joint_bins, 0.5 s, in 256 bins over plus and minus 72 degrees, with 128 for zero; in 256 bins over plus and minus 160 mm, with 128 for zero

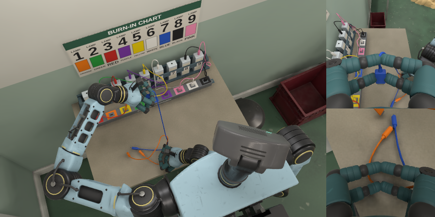R joints -19 6 -46 106 5 -44 70, 291 119 812, 37 63 -68, 86 -50 1, 0, tips 19 -5 109, 19 6 108, -19 5 108, -19 -6 108. L joints 65 57 -59 110 117 -65 44, 448 81 1134, -1 -79 -62, -100 1 0, 0, tips 19 5 107, 19 -5 106, -19 -13 107, -19 13 107. Torso joints 772. Base. Camera -37 220 2125, 39 -14 -91, -37 -93 -1

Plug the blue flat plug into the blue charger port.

128 128 128 128 128 128 128 0 128 128 128 128 128 128 128 128 128 128 128 128 128 128 128 128 128 128 128 0 128 128 128 128 128 128 128 128 128 128 128 128 128 128 128 128
